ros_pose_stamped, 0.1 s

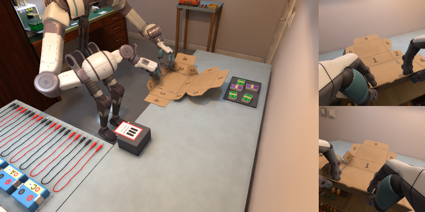R 595 -75 899, 14 38 -92, 99 -1 14, 8, tips 21 42 153, 30 68 153, 5 71 155. L 595 64 901, 13 -38 -92, -99 1 -14, 8, tips 22 -42 153, 30 -68 154, 6 -71 154. Base. Camera 1125 -1014 1582, -36 66 -66, 88 47 -1
right_pose: {position: {x: 0.5954, y: -0.0749, z: 0.8987}, orientation: {x: -0.685, y: -0.699, z: -0.186, w: 0.085}}
right_gripper: {position: 0.0076}
right_thumb: {thumb_x: 0.0210, thumb_y: 0.0416, thumb_z: 0.1530}
right_index: {index_x: 0.0297, index_y: 0.0685, index_z: 0.1535}
right_middle: {middle_x: 0.0054, middle_y: 0.0706, middle_z: 0.1548}
left_pose: {position: {x: 0.5949, y: 0.0635, z: 0.9012}, orientation: {x: 0.680, y: -0.704, z: 0.186, w: 0.090}}
left_gripper: {position: 0.0078}
left_thumb: {thumb_x: 0.0216, thumb_y: -0.0416, thumb_z: 0.1527}
left_index: {index_x: 0.0304, index_y: -0.0685, index_z: 0.1544}
left_middle: {middle_x: 0.0056, middle_y: -0.0712, middle_z: 0.1535}
base: {forward: 0.0000, left: 0.0000, turn_left: 0.000}

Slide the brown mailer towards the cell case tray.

right_pose: {position: {x: 0.5954, y: -0.0749, z: 0.8988}, orientation: {x: -0.685, y: -0.699, z: -0.186, w: 0.085}}
right_gripper: {position: 0.0300}
right_thumb: {thumb_x: 0.0210, thumb_y: 0.0299, thumb_z: 0.1530}
right_index: {index_x: 0.0297, index_y: 0.0833, index_z: 0.1545}
right_middle: {middle_x: 0.0054, middle_y: 0.0840, middle_z: 0.1548}
left_pose: {position: {x: 0.5949, y: 0.0635, z: 0.9013}, orientation: {x: 0.680, y: -0.704, z: 0.186, w: 0.090}}
left_gripper: {position: 0.0318}
left_thumb: {thumb_x: 0.0216, thumb_y: -0.0288, thumb_z: 0.1527}
left_index: {index_x: 0.0304, index_y: -0.0845, index_z: 0.1544}
left_middle: {middle_x: 0.0055, middle_y: -0.0844, middle_z: 0.1540}
base: {forward: 0.0000, left: -0.0003, turn_left: 0.000}
